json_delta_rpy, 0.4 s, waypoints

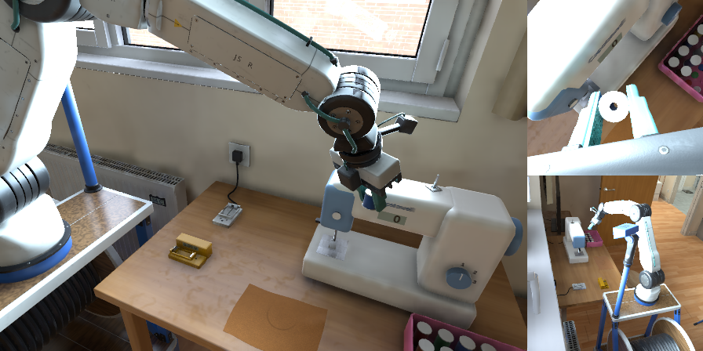R 932 217 299, 29 38 -88, 80 -60 0, 27. Camera 916 -306 611, -32 81 -49, 92 39 4

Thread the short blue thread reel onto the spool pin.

{"arm": {"position": {"x": 67.2, "y": 64.4, "z": 35.1}, "rotation": {"roll": 0.2, "pitch": -0.6, "yaw": -8.9}, "grip": 0.00}}
